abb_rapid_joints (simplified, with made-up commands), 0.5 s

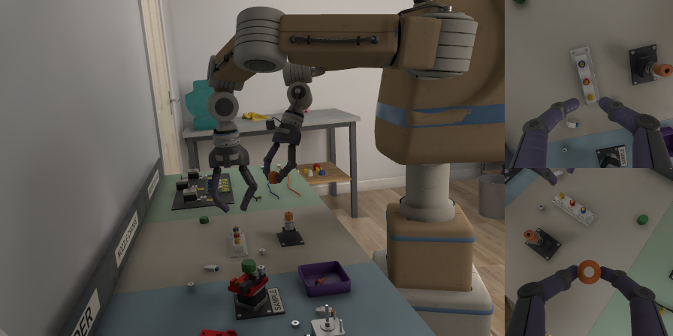R joints 89 18 -96 112 -60 -22 -146, 388 -19 124, 28 41 -87, 81 -58 -1, 21, tips 0 -19 145, 0 19 145. L joints 100 12 -112 76 -72 14 164, 448 164 107, -2 -2 -100, -98 -17 2, 25, tips 0 21 146, 0 -20 147. Torso joints 497. Base. Camera 153 1025 426, 26 -93 -25, -96 -25 -8
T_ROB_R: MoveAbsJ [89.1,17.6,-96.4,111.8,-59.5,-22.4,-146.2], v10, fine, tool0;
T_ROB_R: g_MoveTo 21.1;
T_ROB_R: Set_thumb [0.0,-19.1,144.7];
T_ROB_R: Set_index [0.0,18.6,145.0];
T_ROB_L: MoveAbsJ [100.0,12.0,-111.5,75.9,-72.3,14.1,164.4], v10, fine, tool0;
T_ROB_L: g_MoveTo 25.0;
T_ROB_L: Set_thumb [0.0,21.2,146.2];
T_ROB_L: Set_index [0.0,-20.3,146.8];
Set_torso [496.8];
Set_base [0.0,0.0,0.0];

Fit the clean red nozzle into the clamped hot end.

T_ROB_R: MoveAbsJ [89.1,17.7,-96.4,111.8,-59.5,-22.5,-146.3], v10, fine, tool0;
T_ROB_R: g_MoveTo 6.5;
T_ROB_R: Set_thumb [0.0,16.3,124.3];
T_ROB_R: Set_index [0.0,-31.5,108.9];
T_ROB_L: MoveAbsJ [91.6,7.3,-114.3,67.7,-67.5,9.1,163.4], v150, fine, tool0;
T_ROB_L: Set_thumb [0.0,21.5,146.2];
Set_base [0.0,0.1,0.0];
